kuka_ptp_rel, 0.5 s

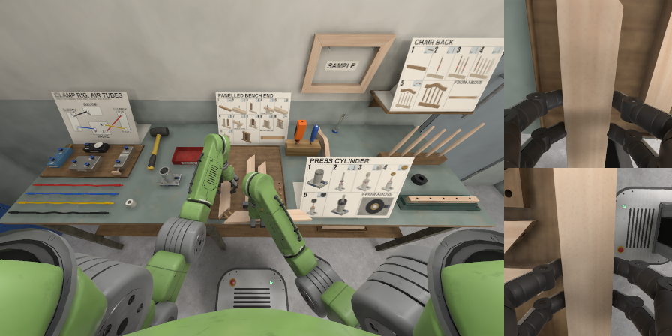R joints -34 -25 51 91 107 162 -42, 351 -21 92, 0 -1 -100, -100 -4 1, 37, tips 18 -26 146, 18 27 146, -18 27 146, -18 -26 146. L joints -10 -14 79 35 130 138 -130, 479 120 97, -13 -1 -99, 3 -100 1, 37, tips 18 26 145, 18 -27 146, -18 -27 146, -18 26 146. Torso joints 758. Base. Head 0 54. Camera 106 0 775, 59 0 -81, 0 -100 0

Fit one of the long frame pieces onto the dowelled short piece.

R: PTP_REL {A1 -0.35, A2 0.65, A3 0.80, A4 -2.60, A5 3.73, A6 -4.05, A7 4.09}
R: GRIP(21.8)
L: PTP_REL {A1 0.01, A2 0.32, A3 -1.70, A4 1.47, A5 -0.13, A6 0.18, A7 -0.14}
L: GRIP(22.2)
SET_torso({t1 3.7})
